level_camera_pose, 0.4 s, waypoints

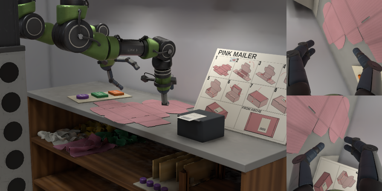R 92 378 1741, 17 61 77, 13 -79 60, 50, tips 0 -34 145, 12 33 146, -12 33 146. L -69 357 2014, 77 62 -16, -60 79 14, 100, tips 0 59 146, 12 -58 147, -12 -58 147. Base. Camera 476, 0 21 98, 100 0 0
R523594685517561577513421560050t500500500i500500500m500500500 L483589753577562484440579514100t500500500i500500500m500500500 B500500500

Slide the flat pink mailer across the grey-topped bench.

R523595686517561577513421560051 L483590755577562484440579513100
